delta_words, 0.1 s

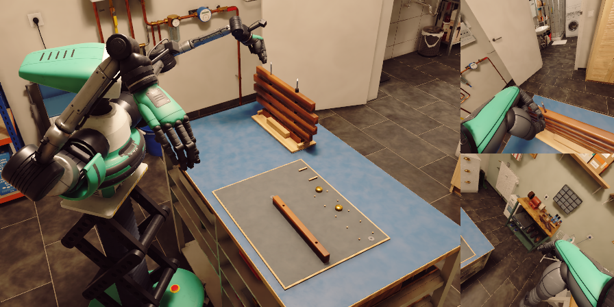R -136 502 724, 0 100 0, 70 0 -71, 96, tips 15 -12 123, 21 106 124, 4 106 125, -13 107 122, -28 104 102. L 112 752 1732, 36 93 -11, -31 1 -95, 4, tips 15 -32 124, 16 -57 126, 6 -44 65, -10 -42 58, -22 -41 53. Base. Camera 1096, -3 58 81, 100 5 0

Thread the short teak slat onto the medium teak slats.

R right 0 L right 15 up 2 away 40 ccw 5 close 4t500492498i501507497m500500500r500500500l501501501
